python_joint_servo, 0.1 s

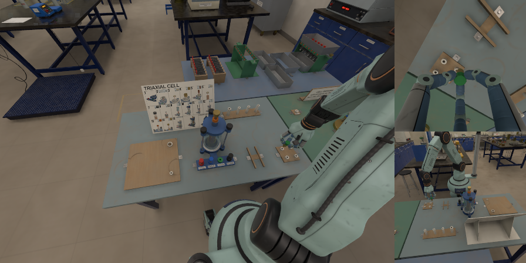R joints 46 26 114 7 36 -61, 303 -324 122, 0 0 -100, 99 16 0, 19, tips 0 -17 146, 15 9 146, -15 9 146. Torso joints 304. Base. Camera 41 198 718, 56 -9 -82, -16 -99 0
arm.servo_j([0.804, 0.452, 1.991, 0.120, 0.633, -1.061])
arm.gripper.move(0.019)
arm.move_thumb(0.000, -0.017, 0.146)
arm.move_index(0.015, 0.009, 0.146)
arm.move_middle(-0.015, 0.009, 0.146)
torso.move(0.304)
base.move(0.000, 0.000, 0.000)

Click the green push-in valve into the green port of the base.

arm.servo_j([0.763, 0.350, 2.140, 0.136, 0.589, -1.027])
arm.gripper.move(0.004)
arm.move_thumb(0.000, -0.009, 0.142)
arm.move_index(0.002, 0.003, 0.139)
arm.move_middle(-0.002, 0.002, 0.139)
